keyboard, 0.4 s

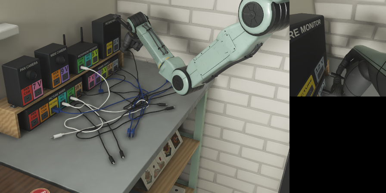R -78 585 1598, -45 85 26, 49 0 87, 0, tips 23 42 128, 25 66 131, 8 54 75, -14 52 67. Base. Camera 707, 1 46 89, 100 -2 0

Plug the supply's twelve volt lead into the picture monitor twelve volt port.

> a14 f2 w7 q2 j2
